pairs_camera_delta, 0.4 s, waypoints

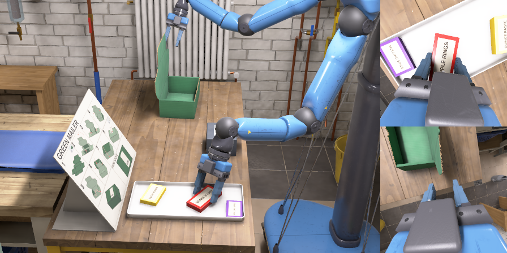R -86 -385 2238, -29 96 5, -96 -29 -4, 45. L 49 218 1572, -30 95 11, -78 -31 54, 57. Base. Camera 1008, 0 -86 -51

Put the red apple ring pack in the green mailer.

R: position x=+0 y=+0 z=+0 | L: position x=+0 y=-8 z=-5 rotation rx=+0.0 ry=+0.0 rz=+0.1 grip=-20 | base forward=+0 left=+0 turn_left=+0.0
